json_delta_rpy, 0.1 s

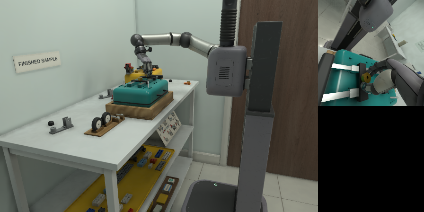R 467 -66 926, 0 0 -100, -77 64 0, 25, tips 13 20 104, 20 57 106, 5 58 105, -9 34 55. Base. Camera -39 1100 1153, 34 -89 -31, -94 -35 -1

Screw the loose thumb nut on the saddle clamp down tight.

{"arm": {"position": {"x": 0.1, "y": 0.9, "z": -0.1}, "rotation": {"roll": 0.2, "pitch": 0.0, "yaw": 0.6}, "grip": 0.22, "middle": {"middle_x": 0.0, "middle_y": -2.0, "middle_z": 0.0}}}
